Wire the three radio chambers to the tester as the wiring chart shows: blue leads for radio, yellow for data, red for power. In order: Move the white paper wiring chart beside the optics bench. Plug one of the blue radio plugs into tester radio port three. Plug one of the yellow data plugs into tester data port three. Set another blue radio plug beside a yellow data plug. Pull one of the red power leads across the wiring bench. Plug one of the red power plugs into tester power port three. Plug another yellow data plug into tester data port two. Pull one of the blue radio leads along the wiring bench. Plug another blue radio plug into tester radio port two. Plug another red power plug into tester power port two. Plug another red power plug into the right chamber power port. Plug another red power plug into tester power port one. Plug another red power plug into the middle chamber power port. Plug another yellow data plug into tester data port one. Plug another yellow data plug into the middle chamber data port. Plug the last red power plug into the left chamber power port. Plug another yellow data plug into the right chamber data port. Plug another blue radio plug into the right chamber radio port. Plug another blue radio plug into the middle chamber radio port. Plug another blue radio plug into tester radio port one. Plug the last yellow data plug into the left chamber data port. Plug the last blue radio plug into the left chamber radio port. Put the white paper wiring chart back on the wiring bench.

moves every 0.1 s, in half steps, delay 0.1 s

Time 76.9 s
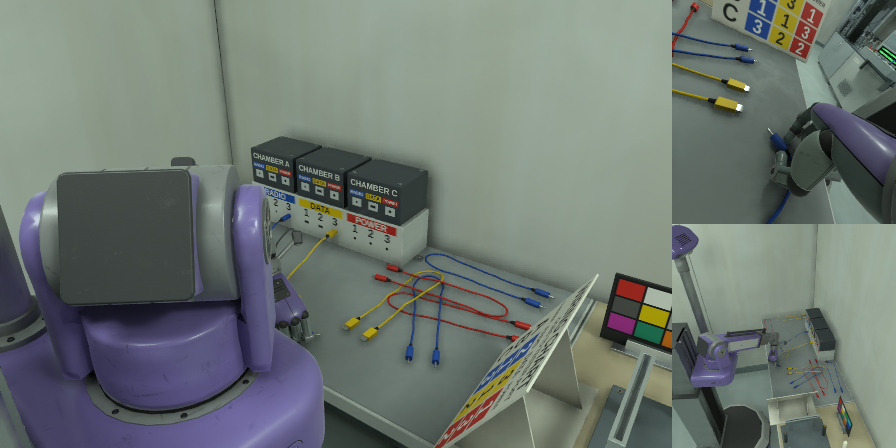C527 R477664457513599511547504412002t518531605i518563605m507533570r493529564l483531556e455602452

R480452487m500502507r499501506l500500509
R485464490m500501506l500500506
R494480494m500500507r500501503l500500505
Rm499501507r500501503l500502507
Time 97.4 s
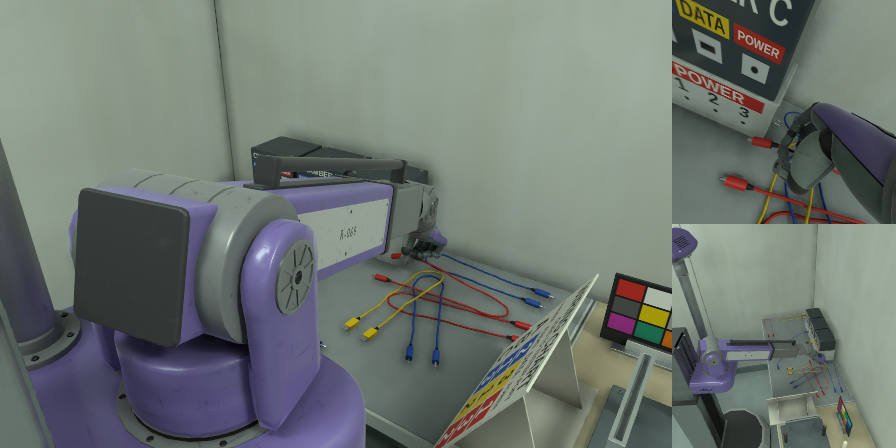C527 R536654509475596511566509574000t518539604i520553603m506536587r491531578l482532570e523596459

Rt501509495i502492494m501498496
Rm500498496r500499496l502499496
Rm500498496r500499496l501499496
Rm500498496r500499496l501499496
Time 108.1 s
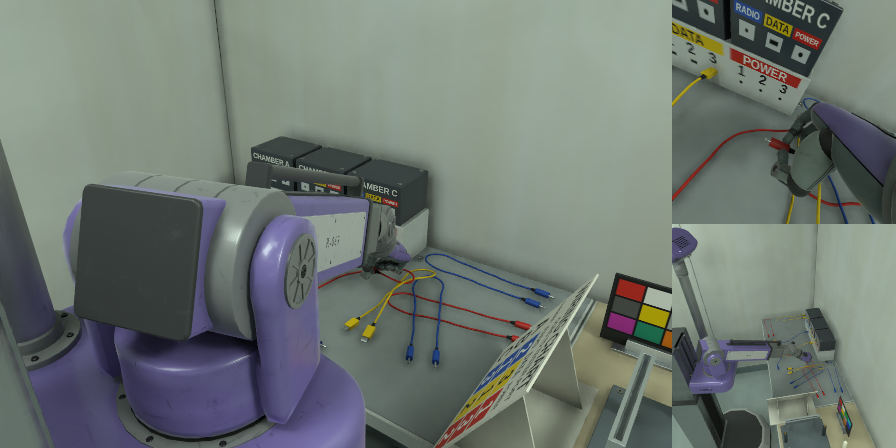C527 R515655497476595520572503569000t518536604i519559604m507533573r492529566l483531559e502597443

R496474510505556503500t500503497i501495497m500500499r500501498
R496480514506560501500t500504497i501494497m500500498r500500497l501500500
R497486517506560501500i501493496l501500499
R497494520507560500500t500505497m500500498
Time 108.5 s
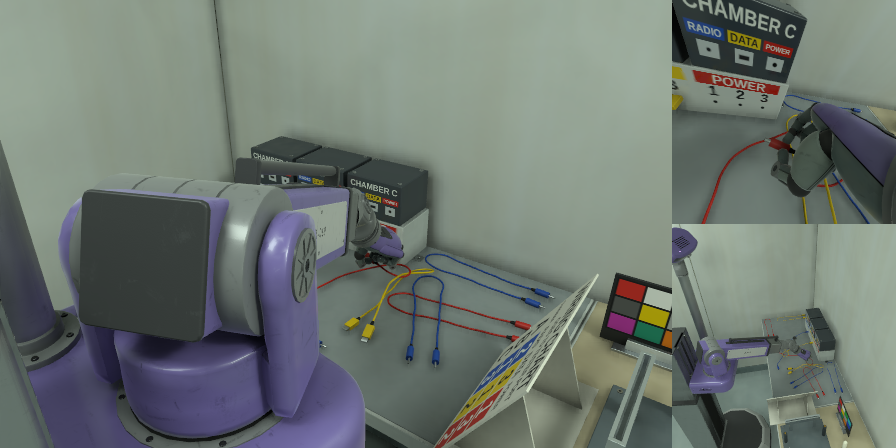C527 R515651500484594531593503538000t518536604i519558604m507533572r492529565l483531558e493595448

R497500520507560500500t500506496i501492495
R496504521506560499500
R498508522506560499500r500500498
R499516525506560499500
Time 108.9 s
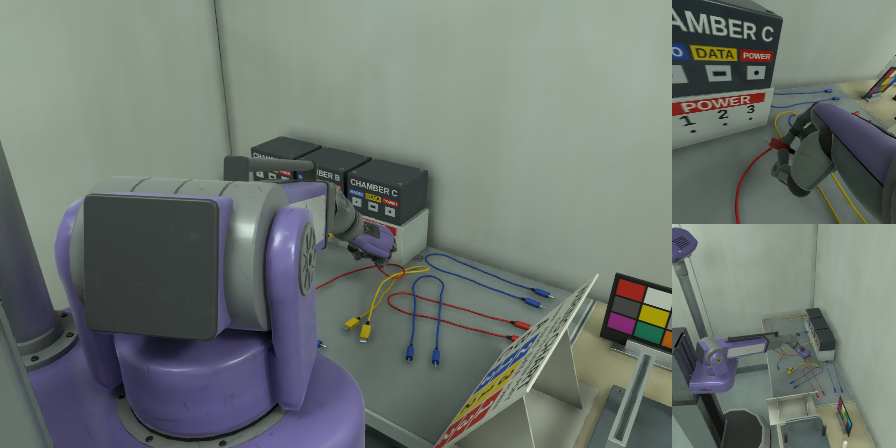C527 R515652505501592539600501494000t518536604i519558604m507533571r492529565l483531557e484597459

R500522526507562497500
R501528529507560497500
R504530531505560496500
R508530529504552498500
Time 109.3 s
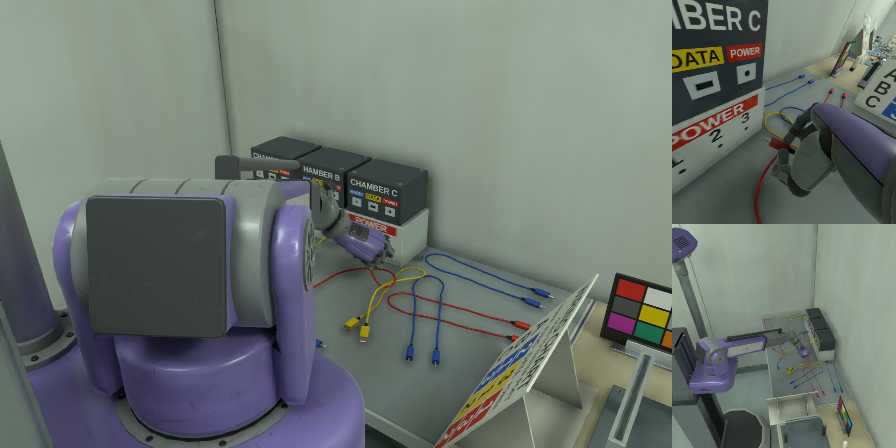C527 R516656510517590540592501460000t518536604i519558604m507533571r492529564l483531557e479603475

R510524525503546499500
R507516519501534498500
R506508513501524498500
R505504508501514498500t500503497i501495497m500500499
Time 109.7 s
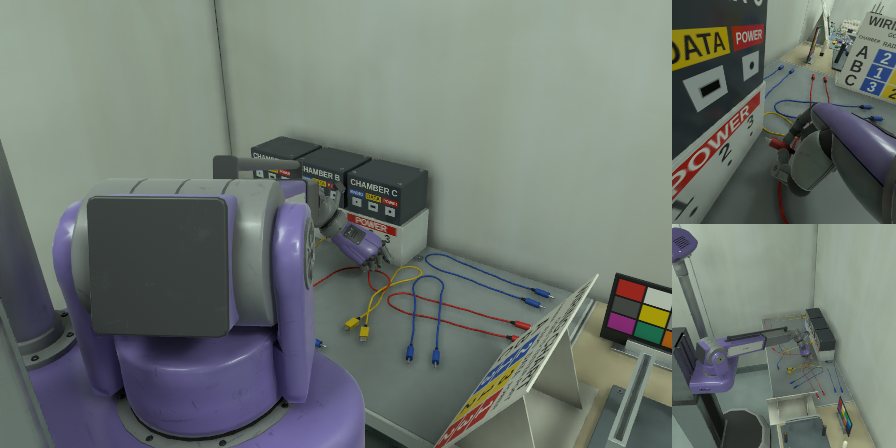C527 R518660514528589536579500439000t517536604i519558604m507533571r492529564l483531557e478608487

R504500505t500501498i500497498
R502498501500502500500m500500501r499501499l501500502
Ri501496498m500500502r499501500
R501498498t500501499m500500503l501500503
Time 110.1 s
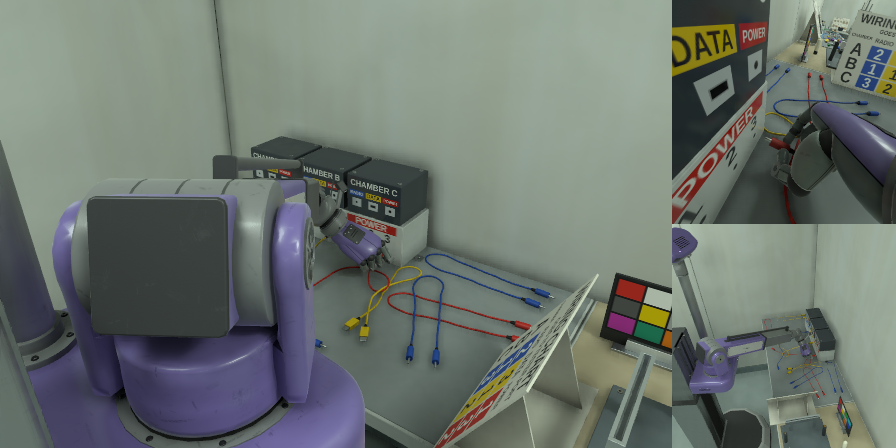C527 R518660515529589535577500436000t518536603i519559604m507533572r492529565l483531558e478608489

hold
hold
hold
hold
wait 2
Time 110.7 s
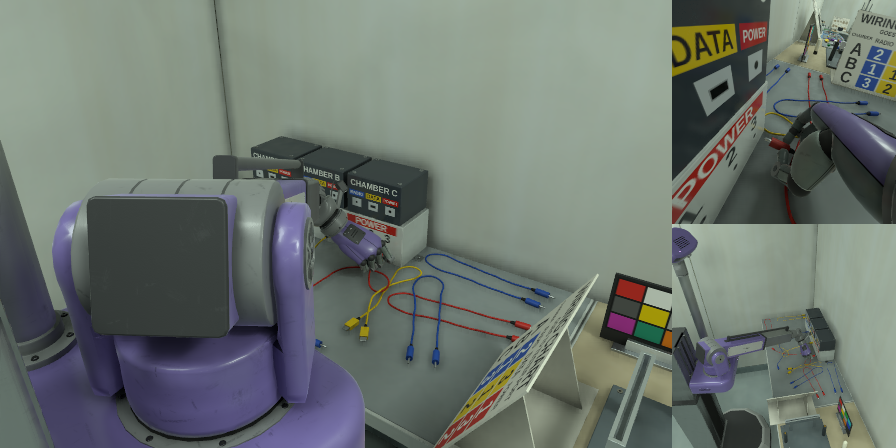C527 R518660515529589535577500436000t518536604i519559604m507533573r492530566l483531559e479608489

R503496507499498502500
R508492514
R509492515497498501500
R507496511
R506498506
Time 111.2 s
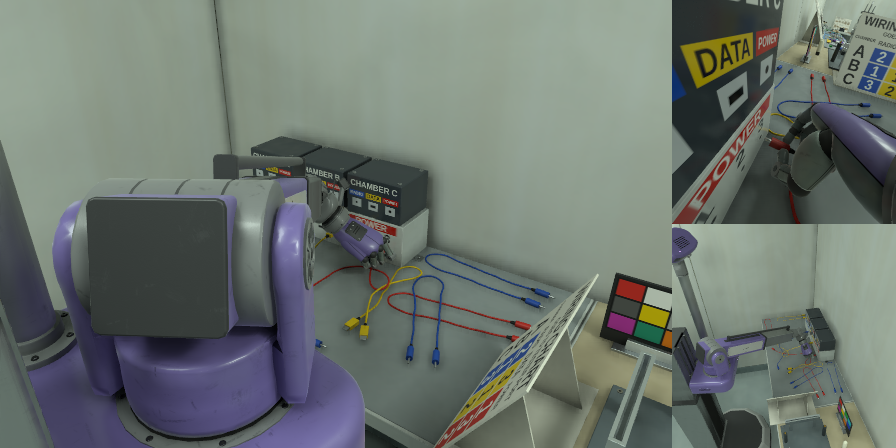C527 R519660518528590534578500437000t518536604i519559604m507533573r492530566l483531559e480607492

R505498503
R504498500
R503502499
R504502498
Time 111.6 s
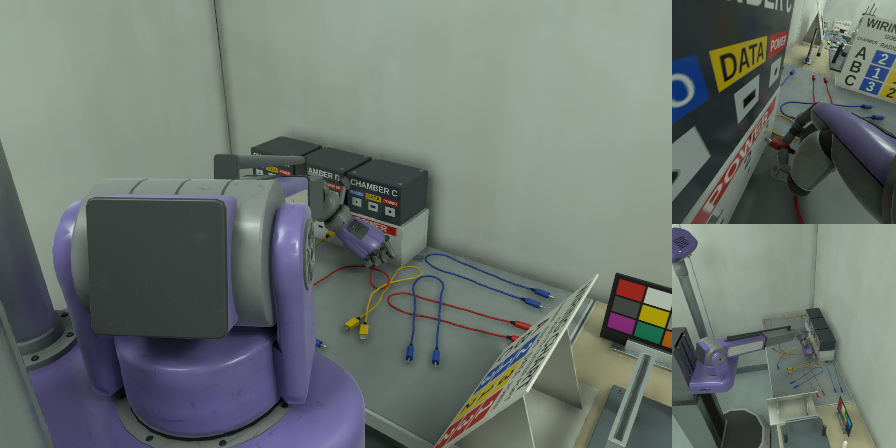C527 R520660519528590534578500437000t517536604i519559604m507533573r492530566l483531559e480608493

R504502498
hold
hold
R502496501
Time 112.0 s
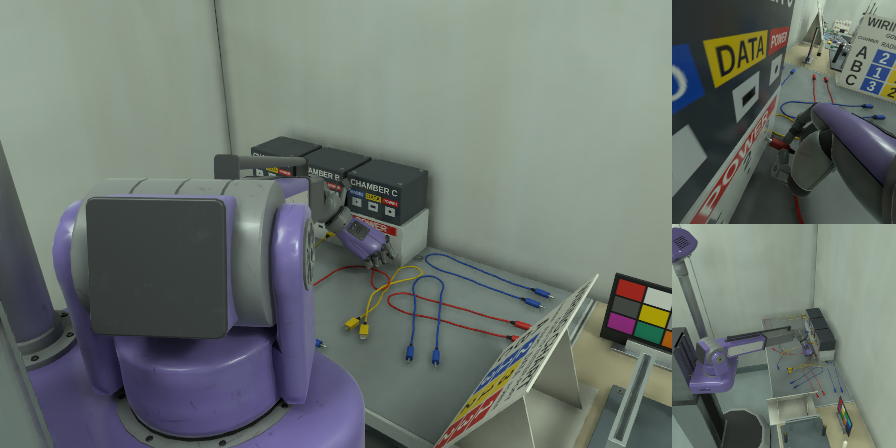C527 R520660518528590534578500437000t517536604i519559604m507533573r492530566l483531559e481608493

R501496503
hold
R502496501t502502499i501495498
Rt502503498i501494497m500500499r500500498l501500500
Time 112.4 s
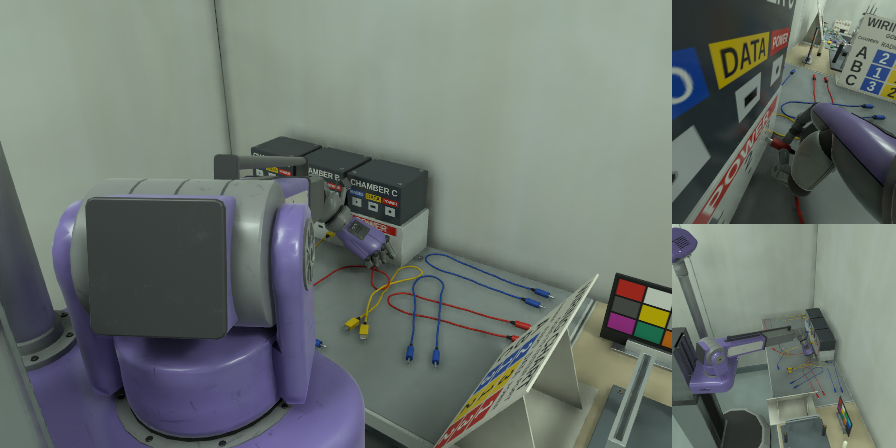C527 R520660519528590534578500437000t517536603i519559604m507533573r492530566l483531559e481608493

Rt502504498m500500498r500500497
Rt502505497i501493496l500500499
Ri501492496m500500498
Rt501506496
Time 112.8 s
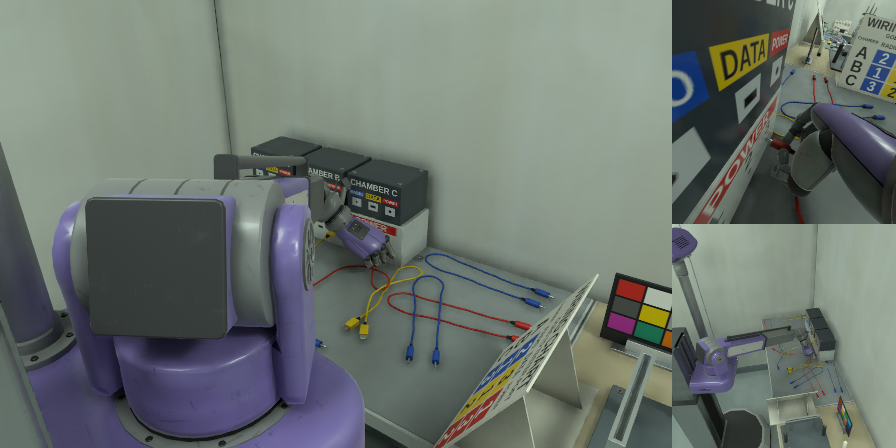C527 R520660519528590534578500437000t517536604i519558604m507533571r492529565l483531557e481608493

Rt502506496
hold
hold
R499498494
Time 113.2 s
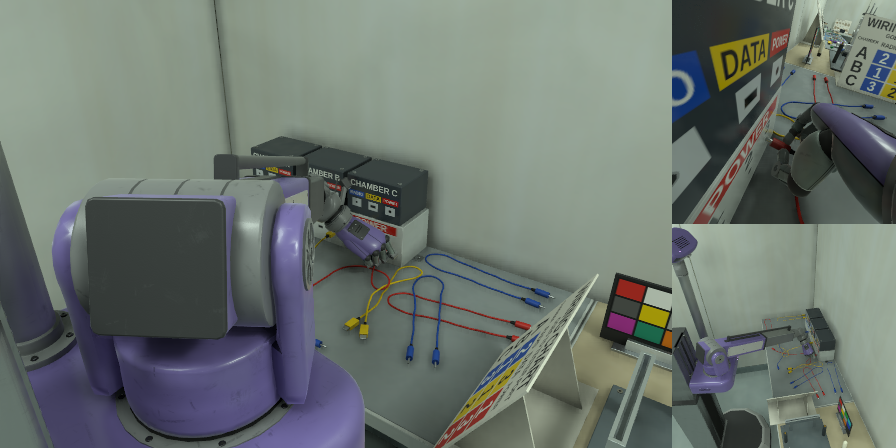C527 R520660519528590534578500437000t517536604i519558604m507533570r492529564l483531557e481608493

R495498490
R493498489
Rt500503498i501495497m500500499l501500500
Rt500501498i501497498m500499500
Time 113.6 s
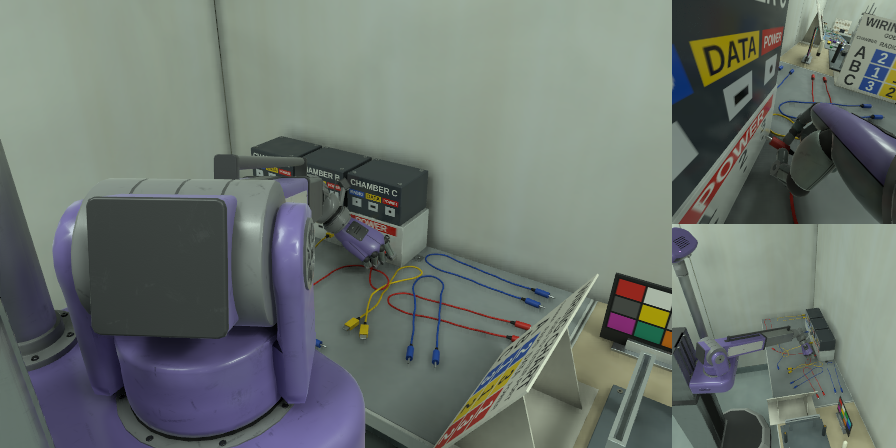C527 R520660517528590534578500437000t519536604i519558604m507533570r492529564l483531557e480608491

Rm500500502l501500502
Rt500501499m500500503r499500500
Rr499500501l501500503
hold
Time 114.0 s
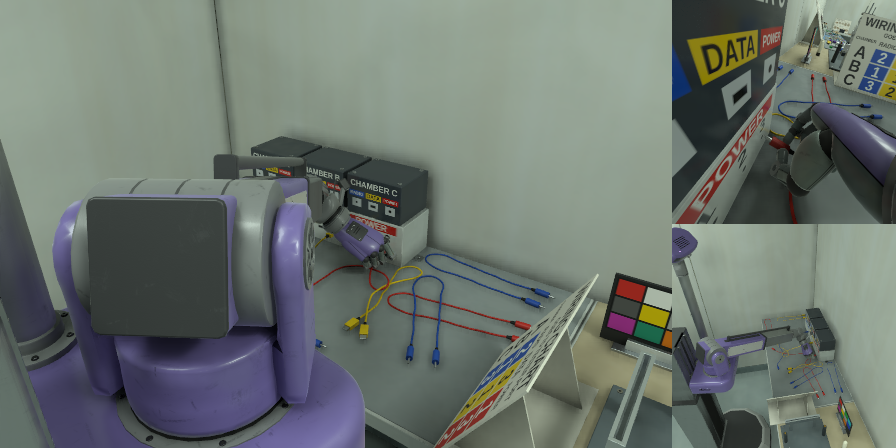C527 R519660517528590534578500437000t519536604i519559604m507533572r492529565l483531558e480608492

R501498498499496502500
R502500497498492503500
R504502498497490505500
R505502496497488505500
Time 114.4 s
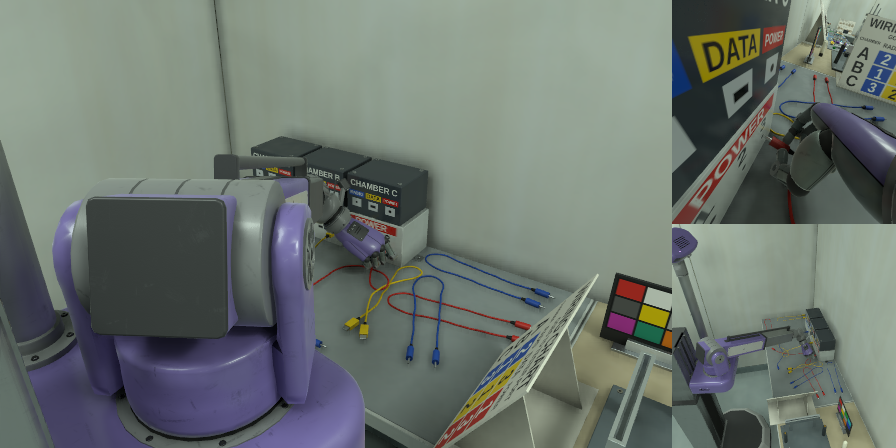C527 R520660517525591534580500441000t519536604i519559604m507533573r492529566l483530559e481607490

R504500498495490504500
R504500500
R503498502
R505498503
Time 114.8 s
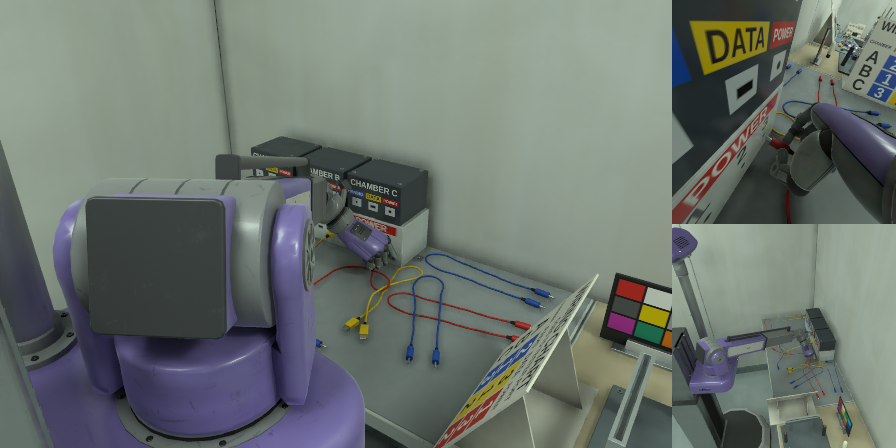C527 R520661518522592533583500444000t519536604i519559604m507533573r492529566l483530559e482607490

hold
R502494501
R497492501
R497492501
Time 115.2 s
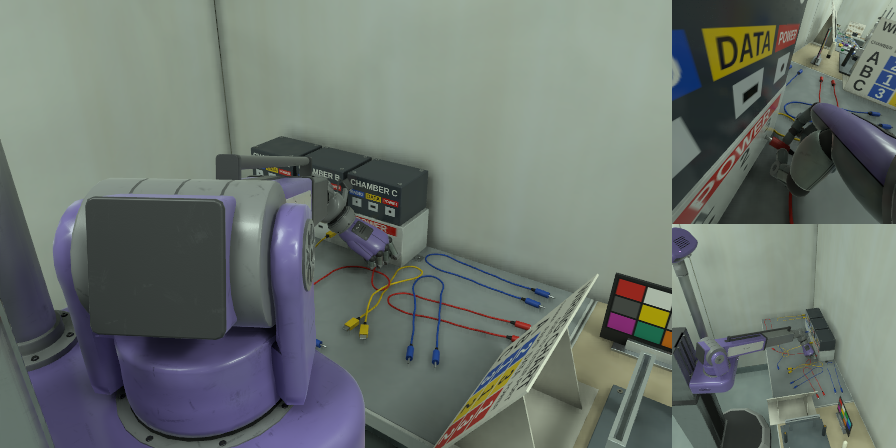C527 R520660518522592533583500444000t519536604i519559604m507533573r492529566l483530559e482607491

R497492501
R499492502
R499492502
R500496500
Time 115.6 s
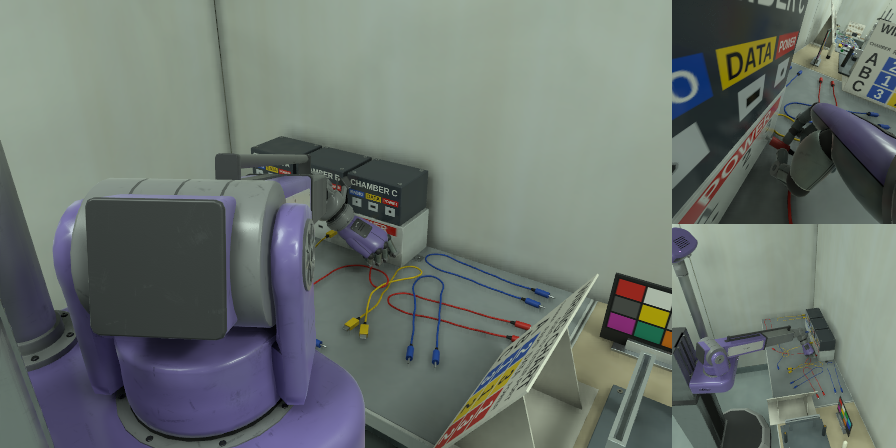C527 R520659519522592533583500444000t519536604i519559604m507533573r492529566l483530559e482606491

R502500501
R504502500t499501498m500500501
hold
Rt499502498i500495497
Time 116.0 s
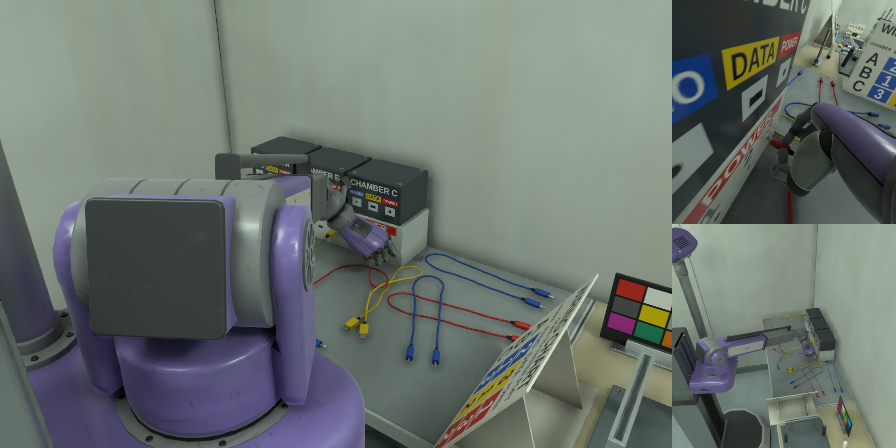C527 R520660519522592533583500444000t518536603i519558604m507532573r492529566l483530559e482606491

Rt500503498i501495497m500500499r500500497l501500500
Rt500504498i501494497m500500498l501500499
Rt500504497m500500497
Rt500505497i501493496
Ri502492496l501501500
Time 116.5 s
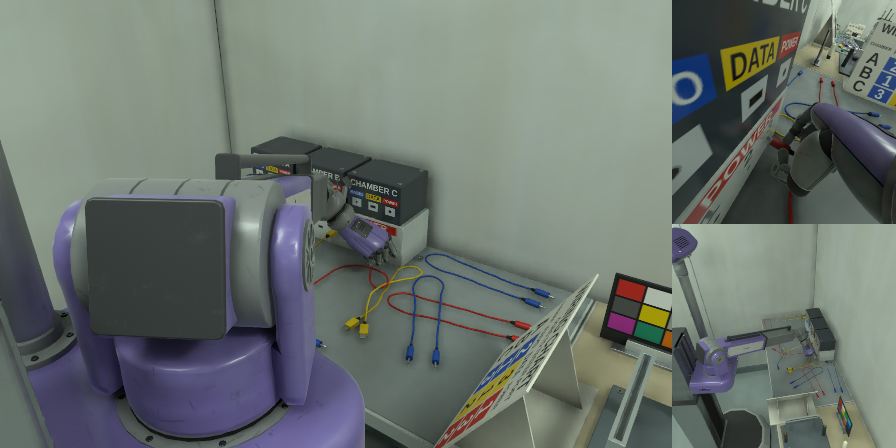C527 R520660519522592533583500444000t518537604i519558603m507533571r492529565l483530557e482606491

hold
hold
R502494501503500499500t500510494i501489493
R502490501504502498500t501513491i502486490
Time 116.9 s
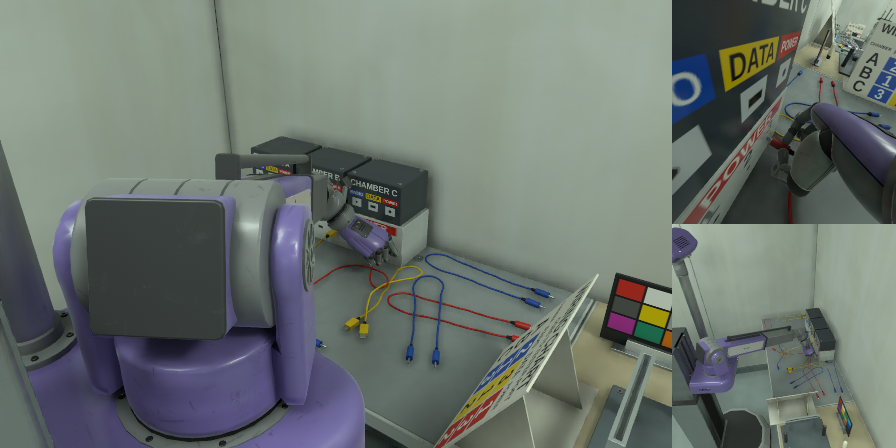C527 R521660519522592533583501444000t518537604i522557603m507532570r492529564l483531557e482606491

R504490505508504495500
R504494509509504494500t502515490i500485489
R505498510511506493500t503514492i502487492m500500499
R510498511512506491500t503515490i503486491
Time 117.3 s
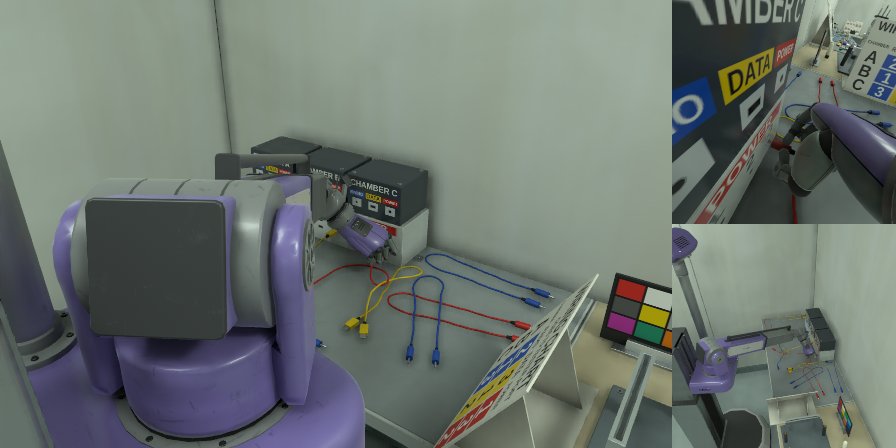C527 R521658520526589537581501442000t516537604i519557603m507532570r492529564l483531557e481607491

R511500512509506494500
R511500512
R510500511
hold
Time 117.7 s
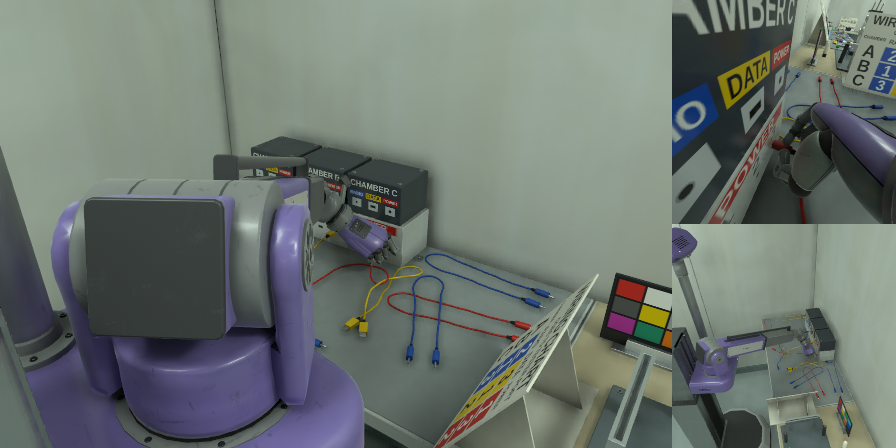C527 R522658521530586540579501439000t516537604i519557603m507533570r492529564l483531557e481608492

hold
hold
hold
R503500502t503508495i502492496
R500500500t501500500i500500499r500500499l499500500
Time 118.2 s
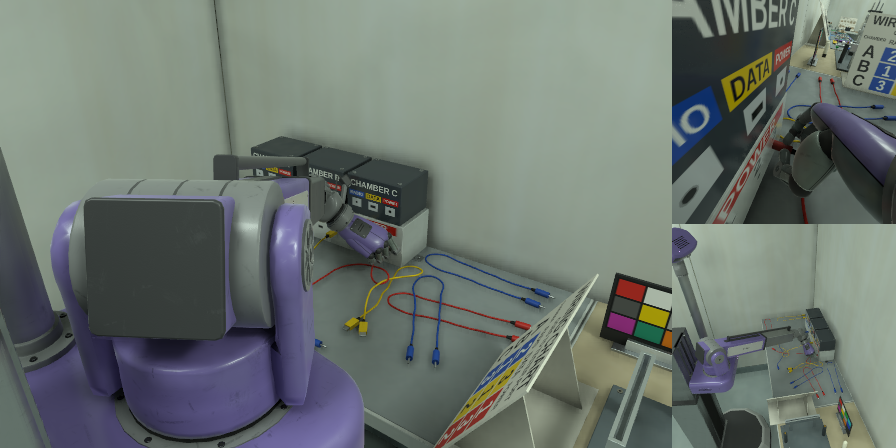C527 R522658521530586540579501439000t515537604i519557603m507533570r492529564l483531557e481608492

R501498498t500499500i500501500r500500501l499500500
R499496497r500500501l501500500
R500494496500500500500t500498500i499500500r500500501l501500500
R497488493t500498500i500501500r500500499
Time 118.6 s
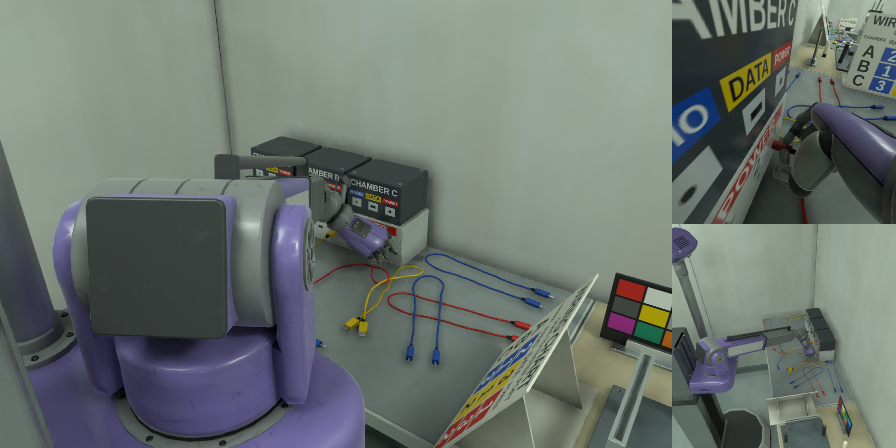C527 R522658521530586540580501439000t516536604i519559603m507533570r492529565l482531557e481607491

R491474488t500495500i499505501m500500501r499500500l500500501
R488460481500498500500t501494501i499507501m500500503r500500505l500500505
R491456473500486500500i499505501m500502511r500499506l501499507
R501458465500472500500t501498500m500501507r500501509l500500506
